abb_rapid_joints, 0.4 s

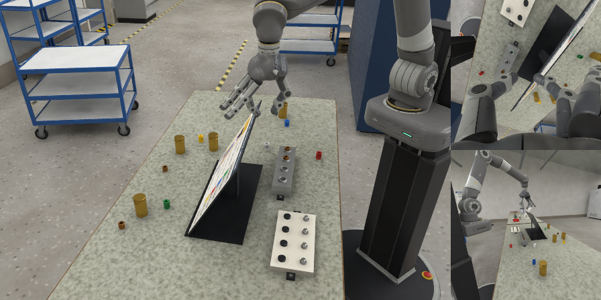R joints -1 17 -18 96 -17 80 -22, 568 -130 333, 0 0 -100, 94 -33 0, 31, tips 0 -28 176, 30 122 159, 0 26 178, -30 122 159. Torso joints 857. Base. Camera 1232 689 854, -45 -71 -54, -84 54 -2
MoveAbsJ [-0.7,17.0,-18.3,96.1,-17.1,80.0,-22.4], vmax, fine, tool0;
g_MoveTo 30.6;
Set_thumb [0.0,-28.0,175.9];
Set_index [30.3,122.1,159.4];
Set_middle [0.0,25.8,178.1];
Set_ring [-30.3,122.1,159.4];
Set_torso [857.0];
Set_base [0.0,0.0,0.0];

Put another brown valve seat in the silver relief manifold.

MoveAbsJ [-0.4,17.2,-18.4,96.0,-17.0,80.1,-22.7], vmax, fine, tool0;
Set_thumb [0.0,-27.5,175.7];
Set_index [30.3,125.4,156.1];
Set_middle [0.0,25.3,178.0];
Set_ring [-30.3,125.4,156.1];
Set_base [25.7,-1.9,-8.7];
